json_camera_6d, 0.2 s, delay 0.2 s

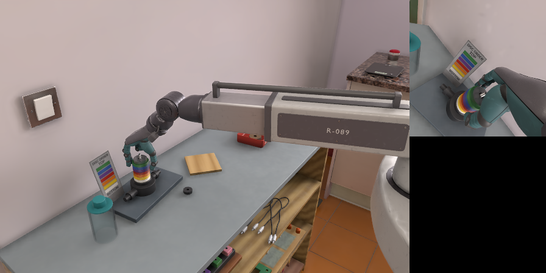R -195 82 1022, 1 87 49, -94 -17 31, 61, tips 16 8 122, 24 84 123, 6 83 123, -8 30 68, -17 31 58. Base. Camera 1535, -1 -87 -48
{"arm": {"position": [-0.195, 0.082, 1.022], "rotation": [-0.354, 0.461, -0.814, -0.935, -0.166, 0.312], "gripper": 0.061, "thumb": [0.016, 0.008, 0.122], "index": [0.024, 0.084, 0.123], "middle": [0.006, 0.083, 0.123], "ring": [-0.008, 0.030, 0.068], "little": [-0.017, 0.031, 0.058]}, "base": [0.000, 0.000, 0.000]}

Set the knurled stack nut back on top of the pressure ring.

{"arm": {"position": [-0.196, 0.064, 1.013], "rotation": [-0.354, 0.461, -0.814, -0.935, -0.167, 0.312], "gripper": 0.059, "thumb": [0.015, 0.011, 0.122], "index": [0.024, 0.085, 0.123], "middle": [0.006, 0.084, 0.123], "ring": [-0.009, 0.032, 0.076], "little": [-0.017, 0.032, 0.068]}, "base": [0.000, 0.000, 0.000]}
